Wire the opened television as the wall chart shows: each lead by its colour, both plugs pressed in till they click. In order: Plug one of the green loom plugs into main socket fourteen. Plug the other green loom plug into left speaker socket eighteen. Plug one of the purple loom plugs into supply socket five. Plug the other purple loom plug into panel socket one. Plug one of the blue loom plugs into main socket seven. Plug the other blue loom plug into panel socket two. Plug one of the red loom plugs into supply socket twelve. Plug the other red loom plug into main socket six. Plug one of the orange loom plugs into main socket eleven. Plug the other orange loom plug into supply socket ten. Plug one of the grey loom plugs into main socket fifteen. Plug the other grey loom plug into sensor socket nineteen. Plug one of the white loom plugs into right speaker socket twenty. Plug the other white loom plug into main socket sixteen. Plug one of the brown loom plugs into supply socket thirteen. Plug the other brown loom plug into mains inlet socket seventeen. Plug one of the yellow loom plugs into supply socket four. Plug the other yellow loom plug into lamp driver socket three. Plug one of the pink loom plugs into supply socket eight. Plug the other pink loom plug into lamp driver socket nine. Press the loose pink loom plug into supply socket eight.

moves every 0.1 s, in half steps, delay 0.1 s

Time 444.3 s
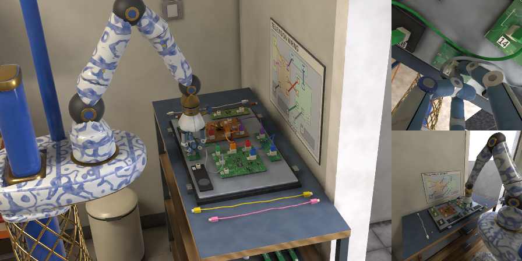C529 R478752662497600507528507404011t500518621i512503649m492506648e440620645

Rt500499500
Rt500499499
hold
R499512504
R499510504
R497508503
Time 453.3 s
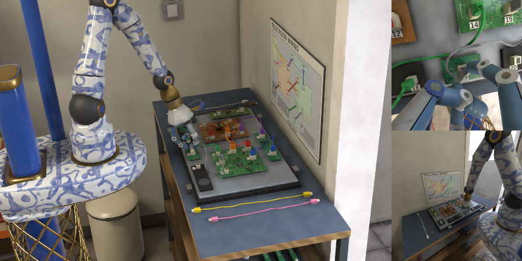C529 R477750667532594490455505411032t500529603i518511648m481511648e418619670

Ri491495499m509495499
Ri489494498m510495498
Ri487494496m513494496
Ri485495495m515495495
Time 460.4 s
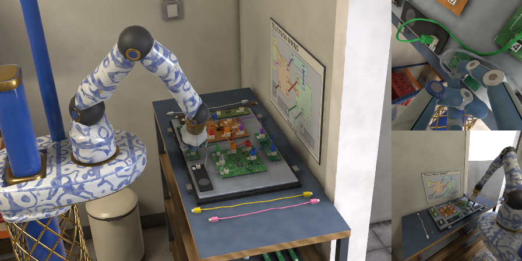C529 R478749662488581557517559421021t500529602i514501649m488501648e447630603

R497504506467498497500
R499504507466500496500
R499504507463500496500
R497504506463500496500
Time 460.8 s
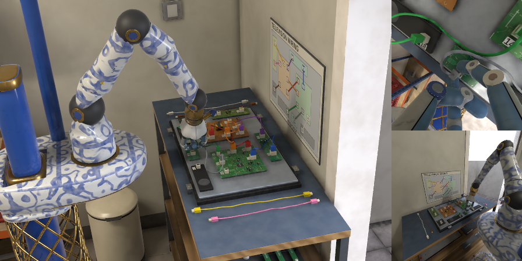C529 R478750662491593535519536409020t500529603i514501649m488500648e444622624

R499504507464498494500
R500504506466498496500
R500502506466500496500
R499502504469500496500
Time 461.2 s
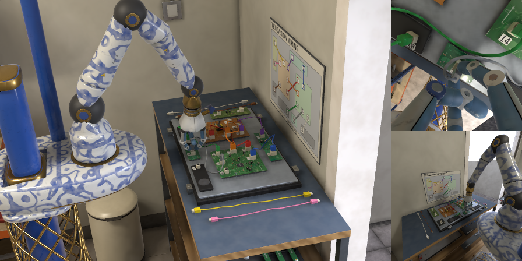C529 R478750663494599511520512403020t500529602i513503649m489502648e441620640

R499502504479500497500
R500502503486500498500
R500502500496500499500
R499502499506500500500
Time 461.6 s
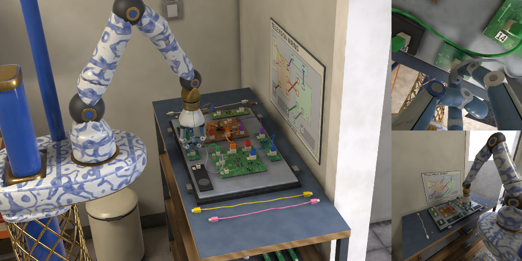C529 R478751663496600497520498402019t500529603i512503649m489502648e440620646

hold
hold
R500502500501500501500
hold
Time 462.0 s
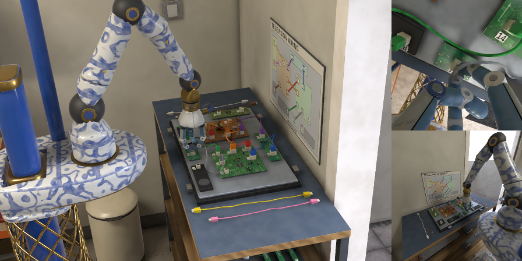C529 R477751663496600500520501402020t500529602i513504649m489502648e440620645

hold
R500502500t500496508
Rt500488521
hold
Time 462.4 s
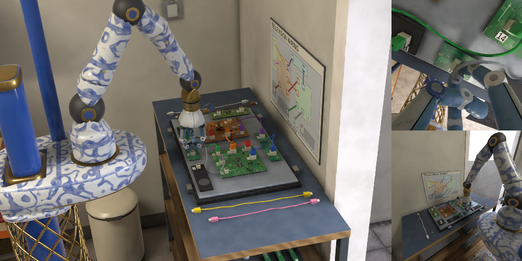C529 R477751663495600501520501402020t500528604i513504649m488502649e440620644

Rt500492514
Rt500497503
hold
hold
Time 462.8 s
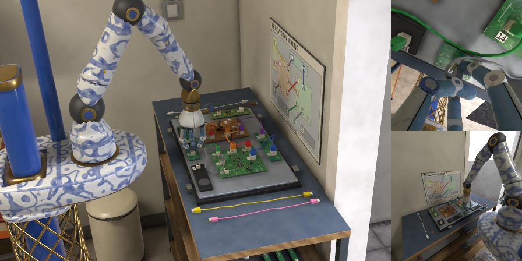C529 R478751663495600501520502402014t500518621i514503649m488502648e440620644

hold
hold
R500504500499492499500
R499506501500486497500
R499506501501492496500
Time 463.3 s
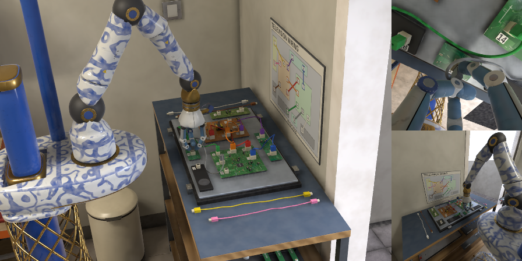C529 R477751663496600500524501403013t500518621i513503649m488501648e440620644

R497508500500500497500
R497510500500502497500
R499512499
R499512499501494499500
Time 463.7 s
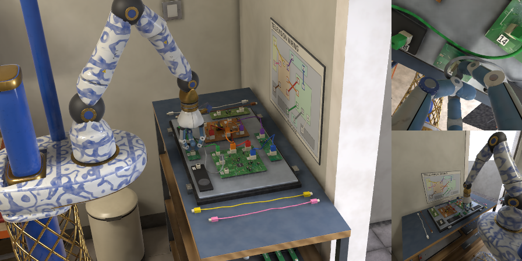C529 R477751663499600501525501403013t500518621i514503649m488501648e439619645

R499512499500488497500
R497514500499490499500
R499514501500498503500
R501512501499506507500
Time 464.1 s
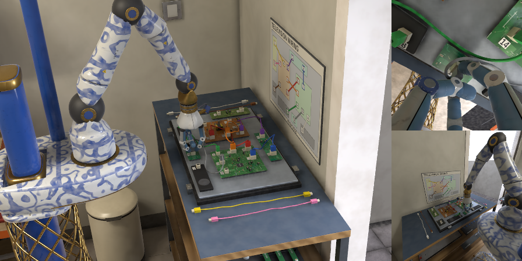C529 R477753663500600501530501405013t500518621i513503649m488501648e440620645

R503512500498512511500
R501512501
R500512500499500501500
R497514500501494496500
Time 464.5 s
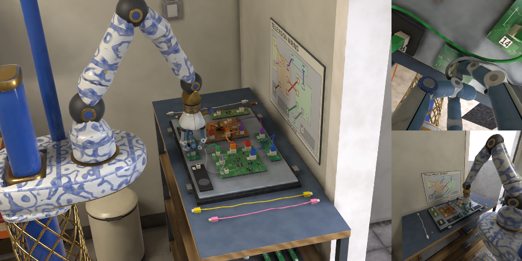C529 R478753663495600500525501403013t500518621i513503649m487501648e442621645

R497514500502490491500
R497514500501494496500
R499514501499502504500t500499501
Rt500499500
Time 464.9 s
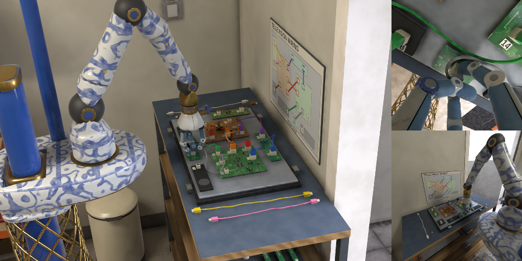C529 R477753663499600501529501404014t500518621i513503649m488501648e441620645

hold
R499510499t500499501
R499506499
Rt500499502
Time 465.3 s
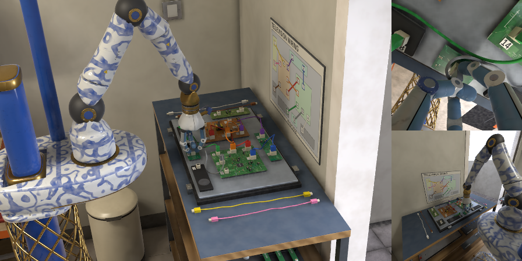C529 R477753663497600500528501404014t500518621i513503649m487501648e441621645

Rt500499502
hold
Rt500499503
Rt500507491i505504500m494504500
Rt500510483i508505499m492505499
Rt500509482
Ri508505499m491505500
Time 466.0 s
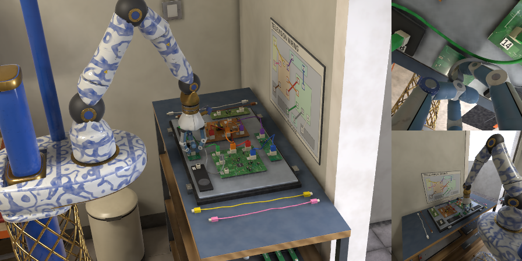C529 R477754663497600500528501404021t500523614i516505648m485503648e442621645

Rt500501494i507505500m493506500
Rt500500496i504505500m496506500
Ri501504500
Rm501503499
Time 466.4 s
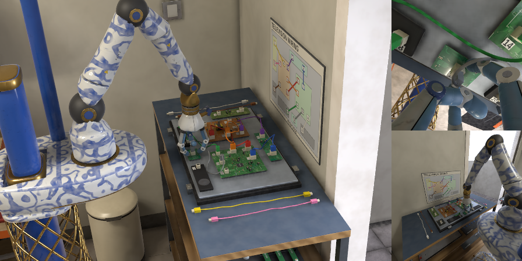C529 R477754663497600500528501404037t500528601i523511648m476510647e442621645

Ri500501499
hold
Rt500500501m500501500
hold
Rt500501502
R500498500
R501494496
R502490491t500500501
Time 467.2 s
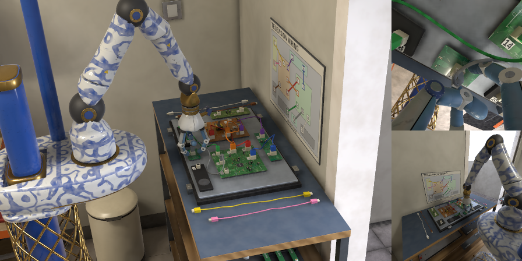C529 R477754663497600500528501404038t500529602i523512646m477513647e442621645

R506478484
R507464477i500501500
R507444477
R508424480
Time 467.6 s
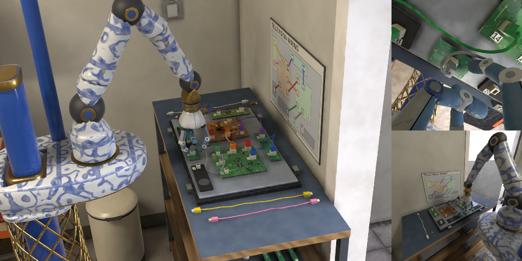C529 R479748659497600500528501404038t500528603i523513646m477513647e436617641

R508410488501496499500
R508406500501490496500
R509414511500486494500
R509428519501484493500
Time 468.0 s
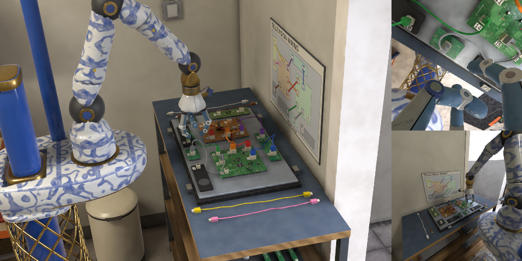C529 R480730657499600501532501405038t500528603i523513646m477513647e424612638

R509452519503484494500
R508472515501488496500
R505488510
R502496504500498500500
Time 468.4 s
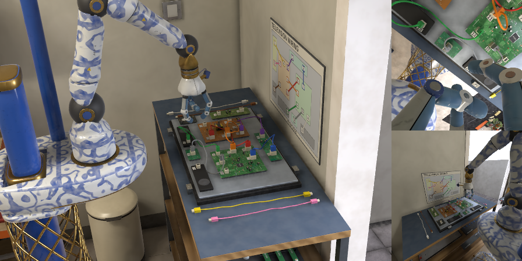C529 R482719661504600502542500409038t500528603i523513646m477513647e416610637

R500500500
hold
hold
hold
B500503500
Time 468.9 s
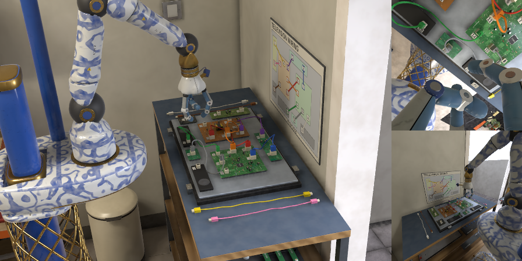C529 R482719662504600502543500410038t500528603i523513646m477513647e416610637

B500513500
B501523500
B501528500
B500524500
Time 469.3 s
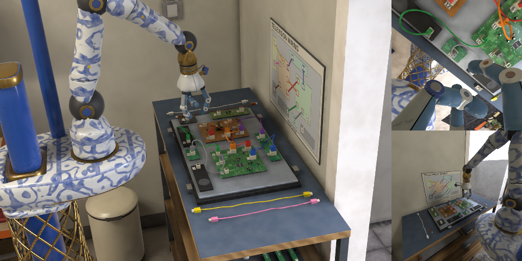C529 R481719669504600502543500410038t500528603i523513646m477513647e415610643

B500515500
hold
hold
hold
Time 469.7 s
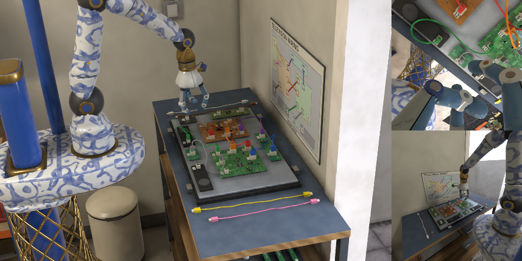C529 R480719674504600502543500410038t500528603i523513646m477513647e414610649

hold
hold
hold
R506500514500492497500
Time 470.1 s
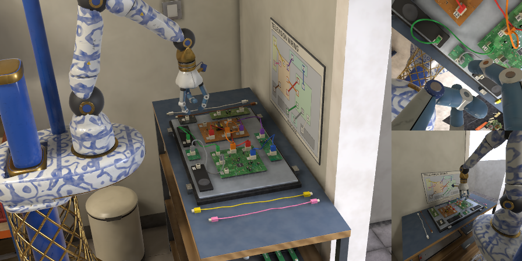C529 R480719674504600502543500410038t500528603i523513646m477513647e414610649

R514500532500484492500
R527500557501472484500
R539500582500460479500
R548504604499450475500
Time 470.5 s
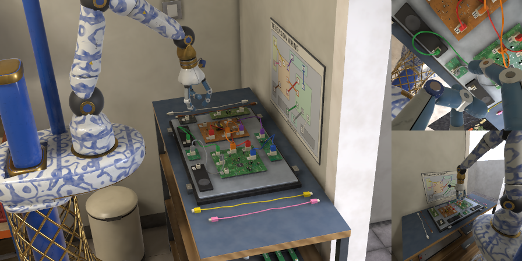C529 R485719683512599503557496418038t500528603i523513646m477513647e416611651

R555508621497446470500
R558508629494444468500
R559508630494446468500
R559510630492448468500
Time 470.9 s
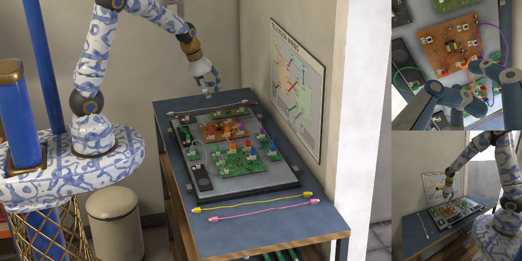C529 R497720710530595508582478448038t500528603i523513646m477513647e425614659

R559510630487450467500
R561510632486450465500
R558514626484454464500
R553520614484460467500
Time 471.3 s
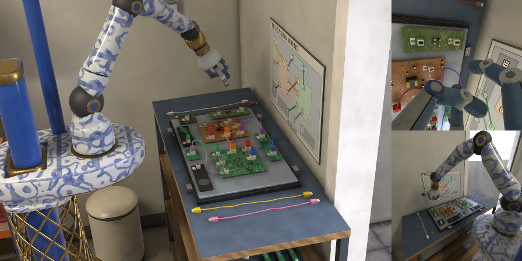C529 R510723739547587514588455484038t500528603i523513646m477513647e435624675

R545528599487466472500
R539542579489476479500
R529552560492484485500
R523558549495488487500
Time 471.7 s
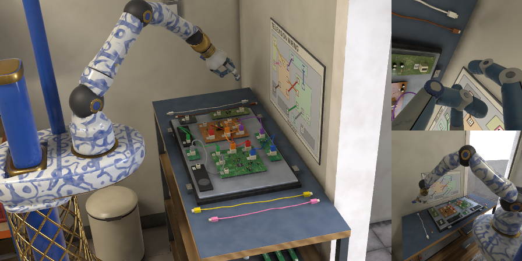C529 R520731759558580517580441507038t500528603i523513646m477513647e440637691

R520560543497490489500
R522562542497492492500
R522562542497492492500
R519556536497492492500
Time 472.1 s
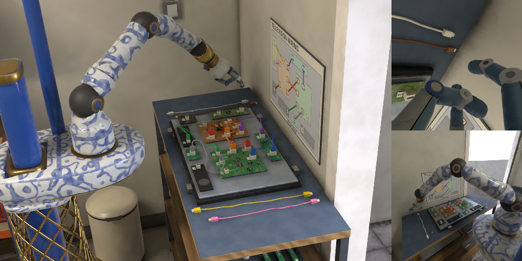C529 R524744769561577519576436515038t500528603i523513646m477513647e443651701

R515550530497494494500
R512534522498496496500
R508520512498496496500
R503508506500498497500
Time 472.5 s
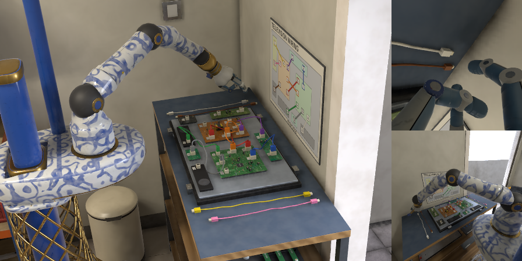C529 R527753775563575519573434519038t500528603i523513646m477513647e445663707

hold
hold
hold
R501510499
R503522500
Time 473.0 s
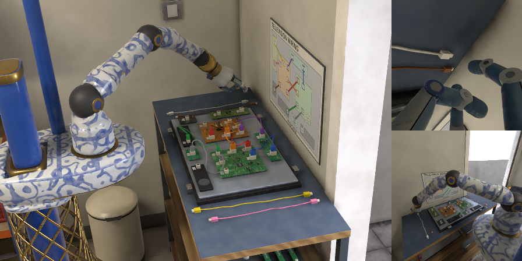C529 R528754775564575520572433520038t500528603i523513646m477513647e445665708

R503532500499500501500
R501540499e516530501
R501538499e511528502
R501532499501500501500e505524507
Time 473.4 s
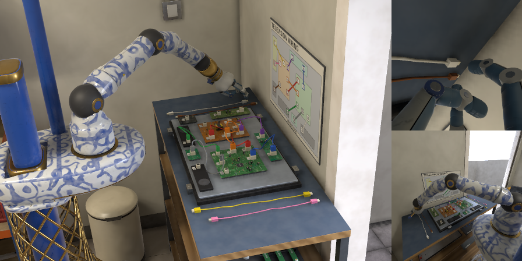C529 R528761775563575519572434520038t500528603i523513646m477513647e447670709

R500520500
R500510500
hold
hold
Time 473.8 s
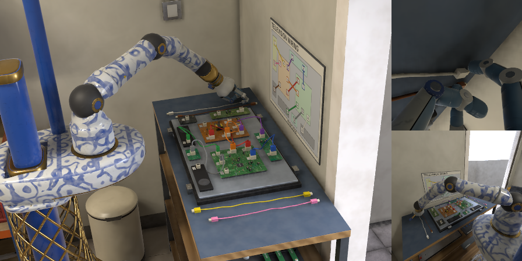C529 R528766775563576519573434520038t500528603i523513646m477513647e448674709

hold
R500500500i492495502m508495502
Ri492495501m508495501
Ri492495501m508495501
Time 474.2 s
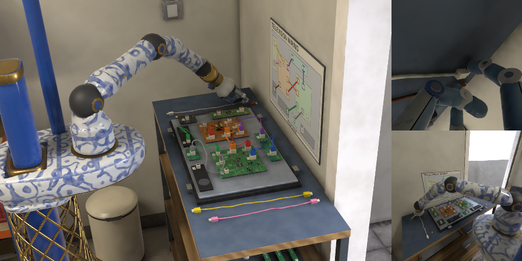C529 R528766775563576519573434520034t500528603i520512648m480512648e448674709

Ri489493498m512493498
Ri489494498m512493498
Ri488493497m512493497
Ri487493495m514491494
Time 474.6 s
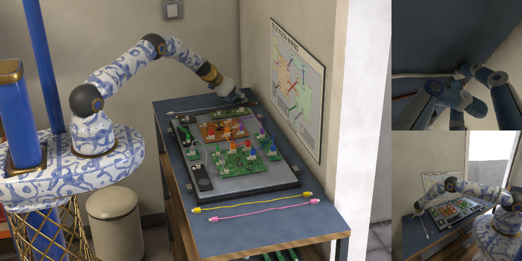C529 R528766775563575519573434520022t500528603i512507648m488507649e448674709

Ri486493494m514491493
Rm514492493
Rm514493493
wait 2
R499492499t500500499
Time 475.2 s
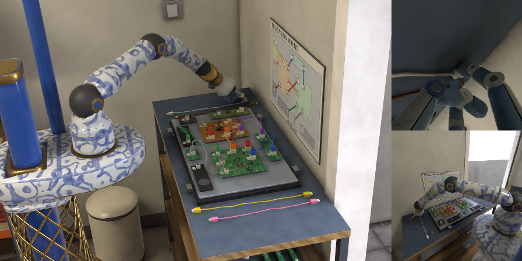C529 R529766775563575520573434520020t500528603i511505649m488506649e447673709

R499476499
R500466500
R499468499
R500480500
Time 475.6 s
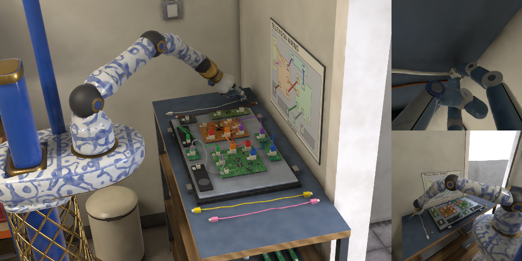C529 R528761775563575519573434520019t500528602i511501648m488502649e447670708

R501492499
hold
hold
hold
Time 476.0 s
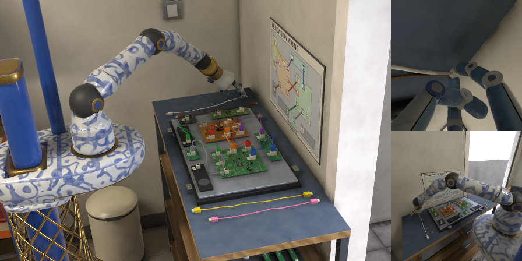C529 R528759775563575519573434520018t500528602i511501648m488502649e447668708

R496496499
R491490498
R486480498499500501500
R479470497
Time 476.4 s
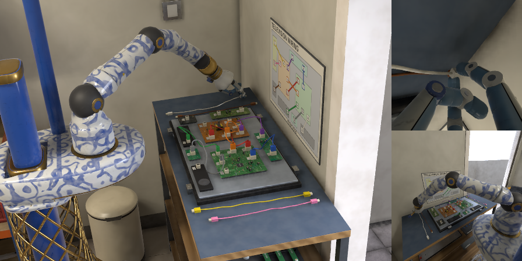C529 R527756775562576519573435520019t500528602i511501648m488502649e446665707

R471460493499500504500
R463450490499500504500
R456440489499500504500
R449432491497500506500
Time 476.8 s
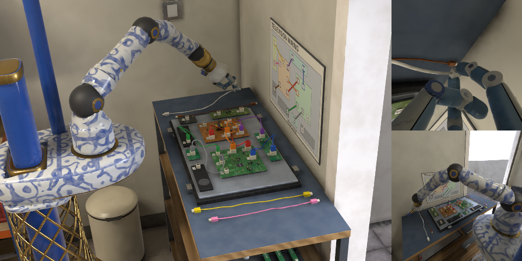C529 R520748773561577519574436521019t500528602i511501648m488502649e443657706

R440420488497500506500
R433410485498502509500
R428402483498502509500
R424398485498500509500e467432448
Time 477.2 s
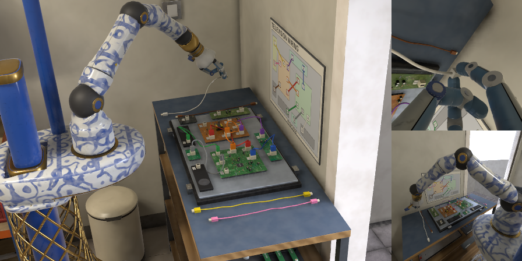C529 R504726770557580518577440521019t500528602i511501648m488502649e433637696

R421398485495500509500e467438448
R421394482495502509500
R424396482498502509500
R426400481496500510500
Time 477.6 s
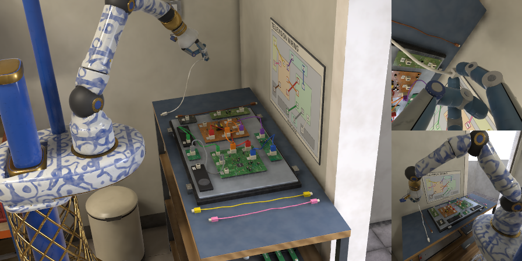C529 R489706767554583517580444522019t500528602i511501648m488502649e427626687

R431404472496498510500
R439414463496494510500
R450424451495492512500
R459432441493490513500
